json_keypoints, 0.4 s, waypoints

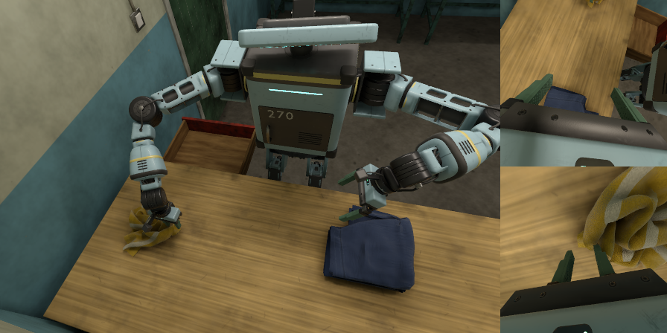R 457 -420 857, 0 1 -100, -2 -100 -1, 38. L 373 194 1143, 6 -60 -80, -99 -11 1, 110. Base. Camera 825 108 1893, -55 -23 -80, -26 96 -10
{"right": {"points": [457.0, -421.4, 977.0, 457.6, -391.5, 857.2, 456.5, -449.3, 856.7]}, "left": {"points": [365.8, 266.3, 1239.0, 308.8, 186.8, 1143.9, 437.6, 201.6, 1142.8]}, "base": [0.0, 0.0, 0.000]}

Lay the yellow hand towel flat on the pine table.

{"right": {"points": [458.9, -420.0, 957.6, 459.7, -390.0, 837.9, 458.6, -447.8, 837.4]}, "left": {"points": [383.9, 329.3, 1241.3, 316.6, 245.6, 1157.3, 446.1, 241.4, 1157.6]}, "base": [0.0, -0.1, 0.000]}
